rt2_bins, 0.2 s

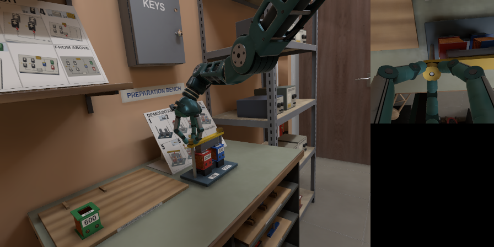R 591 -199 991, -1 0 -100, -64 -77 0, 22, tips 0 -19 151, 16 9 151, -18 10 152. Base. Camera 126 383 1203, 63 -75 -20, -78 -62 -11

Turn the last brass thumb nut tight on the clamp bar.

0 128 128 128 128 128 47 242 128 129 127 128 128 128 129 128 127 128 128 128
